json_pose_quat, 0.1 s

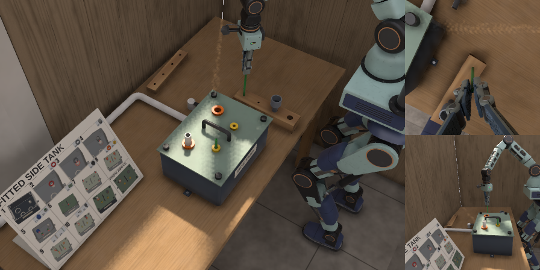R 460 138 190, 0 0 -100, 72 -69 0, 7. Base. Camera -113 1239 1324, 36 -52 -78, -82 -57 -1
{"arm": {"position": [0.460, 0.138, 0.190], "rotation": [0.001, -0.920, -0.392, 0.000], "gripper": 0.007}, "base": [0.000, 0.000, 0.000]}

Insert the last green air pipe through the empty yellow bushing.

{"arm": {"position": [0.459, 0.139, 0.234], "rotation": [0.002, -0.920, -0.391, 0.001], "gripper": 0.000}}
